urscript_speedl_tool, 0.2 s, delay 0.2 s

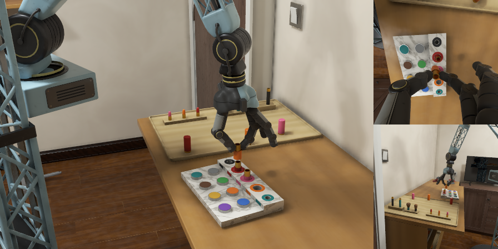R 120 559 1119, 6 100 2, 96 -6 28, 12, tips 0 -18 175, 30 95 176, 0 17 177, -30 94 176. Camera 690, -2 41 91, 100 4 0

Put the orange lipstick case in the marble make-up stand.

speedl(in_tool([-0.138, 0.027, 0.071, 0.01, 0.01, -0.08]), a=5)
rq_move(255)
set_thumb([0.000, 0.000, 0.000])
set_index([0.000, 0.000, 0.000])
set_middle([0.000, 0.000, 0.000])
set_ring([0.000, 0.000, 0.000])
